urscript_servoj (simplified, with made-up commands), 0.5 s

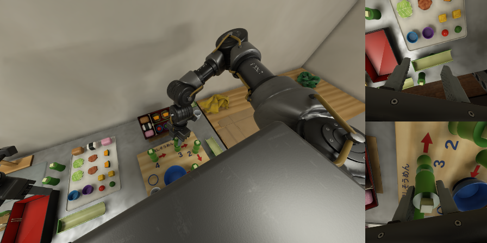R joints 91 27 -116 126 -58 -12 77, 372 -143 135, -6 17 -98, -95 -31 0, 35. L joints 116 57 -120 135 -75 4 -50, 380 360 255, 0 0 -100, -57 -82 0, 54. Torso joints 877. Base. Camera 113 -35 712, 50 -28 -82, -49 -87 0
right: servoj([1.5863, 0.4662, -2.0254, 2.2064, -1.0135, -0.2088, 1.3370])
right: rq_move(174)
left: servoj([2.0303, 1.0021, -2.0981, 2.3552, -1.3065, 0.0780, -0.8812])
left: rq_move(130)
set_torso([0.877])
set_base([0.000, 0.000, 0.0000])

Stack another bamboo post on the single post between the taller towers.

right: servoj([1.5241, 0.4625, -2.0410, 2.1602, -0.9928, -0.2540, 1.2861])
right: rq_move(199)
set_base([0.000, 0.000, 0.0002])
